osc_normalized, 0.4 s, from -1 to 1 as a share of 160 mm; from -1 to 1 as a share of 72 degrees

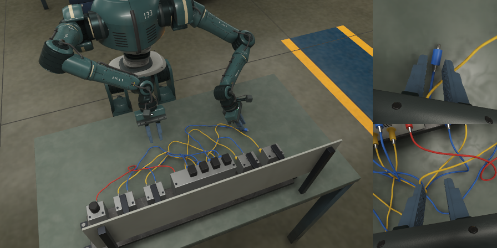R 490 -40 145, 51 0 -86, 0 -100 0, 28. L 472 362 35, 28 42 -86, 82 -57 -1, 22. Base. Camera 1151 -148 1056, -59 21 -78, 34 94 0

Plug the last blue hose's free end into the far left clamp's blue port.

[0.000, 0.000, 0.000, 0.000, 0.000, 0.000, 0.50, 0.032, 0.046, -0.095, 0.000, 0.000, 0.000, 0.60, 0.000, 0.000, 0.000]
